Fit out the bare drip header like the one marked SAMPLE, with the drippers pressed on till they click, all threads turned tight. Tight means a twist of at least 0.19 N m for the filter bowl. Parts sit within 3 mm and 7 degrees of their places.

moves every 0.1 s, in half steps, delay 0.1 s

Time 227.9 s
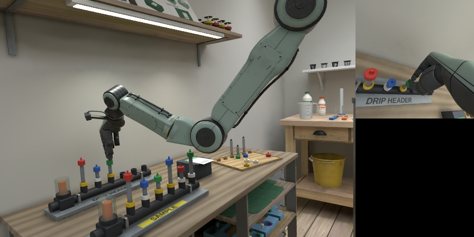C506 R428561498498600504458496591000t520544648i522567650m508552589r487549579e521537443

R502518498t499500500i500501500m500499500r500501500
R504530496m500500501
R504542496t500498501r500500501
R502544498i499503501
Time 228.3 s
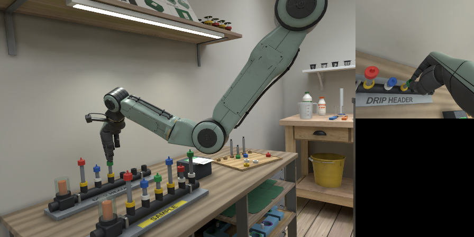C506 R428563497498600504458495591000t519545648i522567650m508552589r487549579e522538442

R502538500
Rt501495502
hold
Rt501493502i499502500
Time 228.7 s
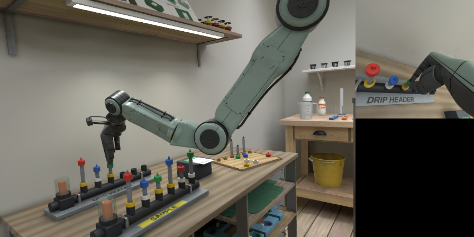C506 R428565497496600504458494591000t519547647i522569650m508553590r487549580e522539442

R502532500
R500516500t502492503
R498500502t502492503
R498498502t501492502i499504501
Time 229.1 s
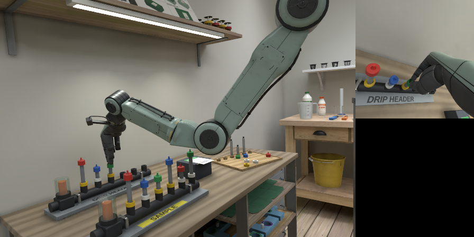C506 R428565497497600504458495591000t519545648i522568650m508553590r487549580e522539442

R500500500t501495501i500501500
Ri500499500
Rt500499500
Rt499500500i500499500
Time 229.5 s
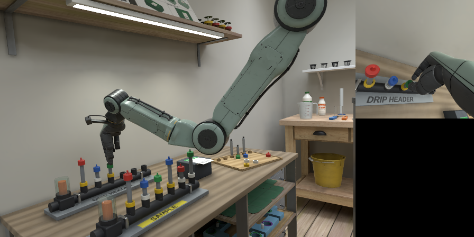C506 R428564497498600504458496591004t521539650i521570650m508553590r487549580e522538442

Rt499501500
Rt499502500
Rt500502499
R498502500t500502499
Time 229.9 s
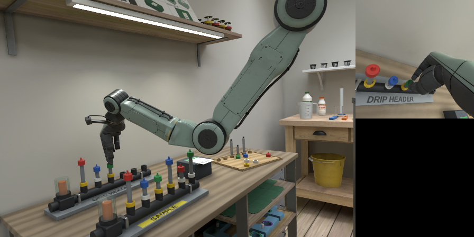C506 R428564497498600504458496591002t520540650i521570650m508553590r487549580e522538442

Rt500502499
hold
Rt499501500
Rt500498500i500503500
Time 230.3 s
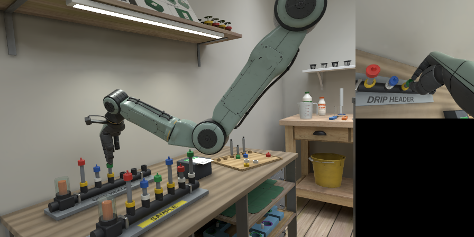C506 R428565497498600504458496591000t520543649i521570650m508553590r487549580e522538442

Rt499493500i499506500
Rt500488500i499509500
Rt500487500i499508500
Rt500493500
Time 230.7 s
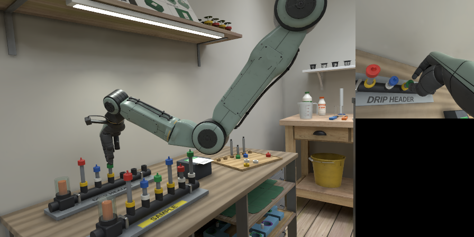C506 R428565497498600504458496591009t519537649i521575650m508553590r487549580e522538442

Rt500499500
Rt501502500
R500498500
R500492500t500502500
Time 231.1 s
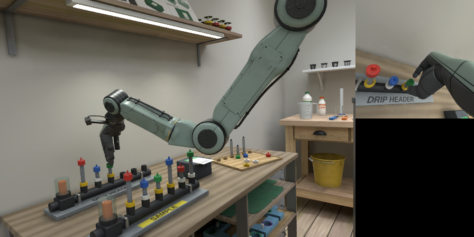C506 R428565497498600504458496591017t519531649i520580650m508553590r487549580e522538442

R500484500t500501500
R507480505
R528488519
R552498536
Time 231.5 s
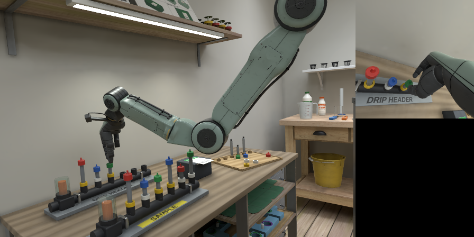C506 R428562497498600504458496591016t520532649i520580650m508553590r487549580e521538443

R573500551
R588500561
R591500563
R589500563
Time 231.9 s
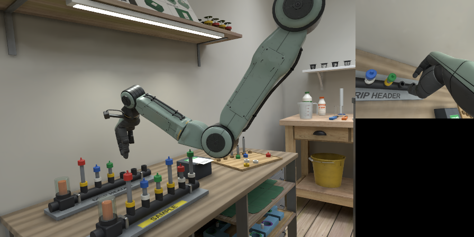C506 R443561508498600504458496591016t520532649i520580650m508553590r487549580e531543446

R587500565
R589500565
R589500563
R587500563
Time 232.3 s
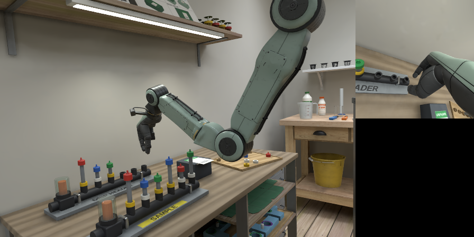C506 R463561522498600504458496590016t520532649i520580650m508553590r487549580e542547450

R589500563
R589500563
R589500563
R589500563
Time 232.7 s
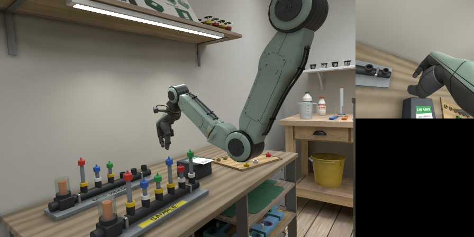C506 R483561536498600504458496590016t520532649i520580650m508553590r487549580e551549454

R587500563
R587500563
R589500563
R589500563
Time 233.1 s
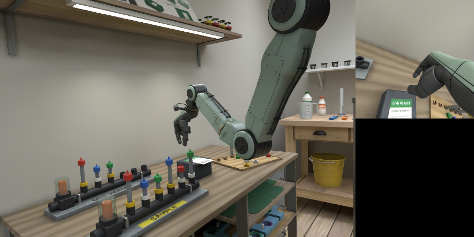C506 R503561551498600503458496590016t520532649i520580650m508553590r487549580e558549459

R589500563
R589498563
R589498563
R589500563
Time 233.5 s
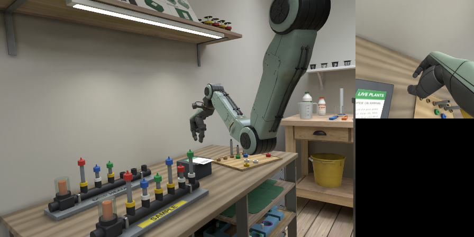C506 R523561565498600503458496590016t520532649i520580650m508553590r487549580e565547466

R589500563
R589500563
R589498563
R587498563
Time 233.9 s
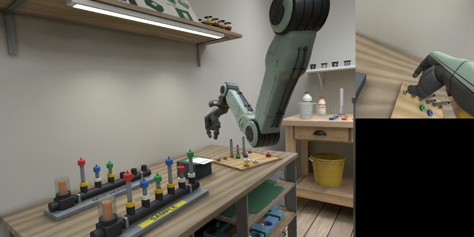C506 R543561579498600503458496591016t520532649i520580650m508553590r487549580e572543476

R587502563
R582506558
R563516544
R541522529
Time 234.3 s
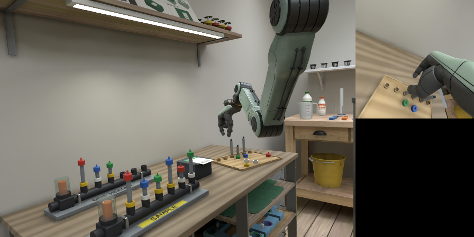C506 R563562593498600503458496590016t520532649i520580650m508553590r487549580e580536486

R519514512
hold
hold
hold
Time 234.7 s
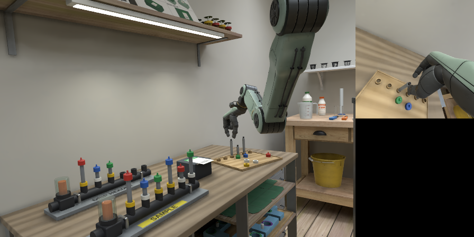C506 R568565597498600503458496591016t520532649i520580650m508553590r487549580e583535488

hold
hold
R500498500
hold
hold
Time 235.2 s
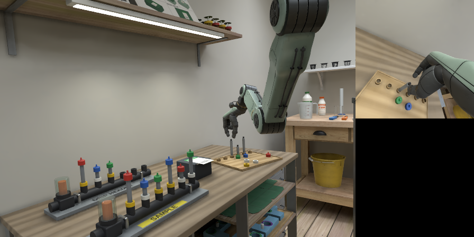C506 R568565597498600504458496591016t520532649i520580650m508553590r487549580e583535487

hold
R500522500500498500500t500502500i500498500
R500542500t500503499i500497499m500500499
R500548498t500507498i501493498m500499497r500500497
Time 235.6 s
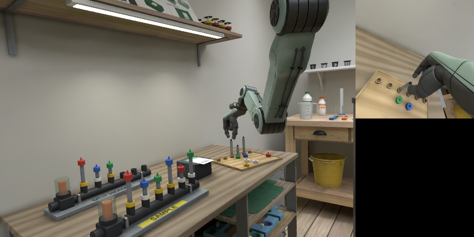C506 R568568597498600504457496590014t520533649i520579650m508553590r487549580e583535487

R500544498t499500500i500499500m500499500r500499500
R500536500t500502500i500497500m500500499r500500499
R500524500t501506499i501494499m500500497r500501497
R500512500t500499501i500502501m500500501r500500501
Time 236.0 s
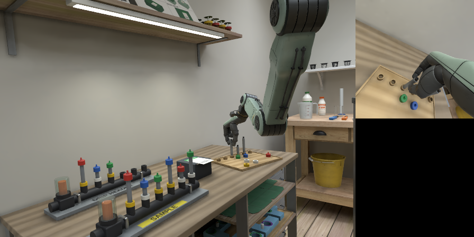C506 R568577597498600503457496590008t520537648i521575649m508552588r487548578e583537485

R500504500
Ri499505501
hold
Rt500502500i500498500
Rt500506500i500495500
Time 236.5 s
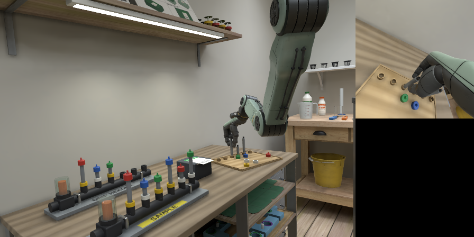C506 R568578597498600504457496590011t519535649i521577650m508552590r487548580e583537485

hold
R500502500t500505500i501494500
Rt500505500i501495500
Rt500500499i500497500
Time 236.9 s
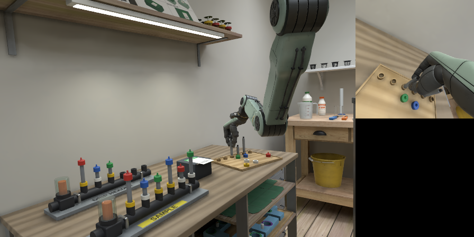C506 R568578597498600504457496590002t520541649i521572651m508552590r487548580e583537485

Rt501506498i501494498m500500499r500501499
Rt501512496i502488496m500500496r500500497
R500494500t502518494i503485494r500500496
R500472498m500500496
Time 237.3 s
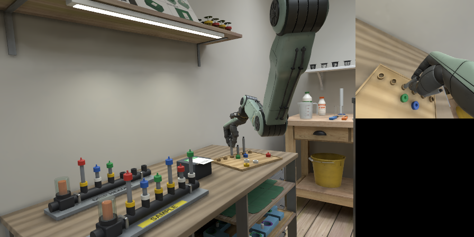C506 R568578597498600504457496590000t520542648i522570650m508552587r487548578e583537485

R498444498i502485495m500500496r500500497
R489422493m500500496r500500497
R474412483500498500500i502484494m500500496r500500497
R450426466498494500500t502516495m500500496r500501497
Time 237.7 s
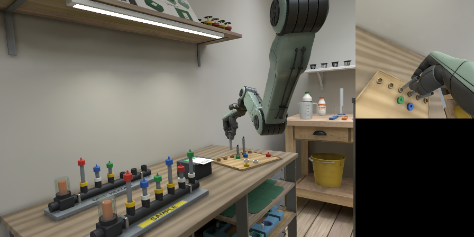C506 R567565596498600504457495590000t520543648i521570650m508552582r487548573e582536486

R429450453498492500500m500500496r500501497
R416476444498492500500
R410490441498492500500m500501497r500501497
R410498439498492500500
